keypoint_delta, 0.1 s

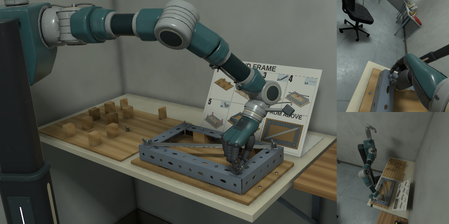R 160 556 1041, -5 100 -4, -80 -6 -59, 5, tips 2 32 123, 18 60 125, 6 44 69, -10 41 62, -22 40 56. Base. Camera 633, -3 34 94, 100 7 0

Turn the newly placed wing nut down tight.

R498501503496500499504501505t513504501i498497500m500500500r500501499l500500500 B500500500
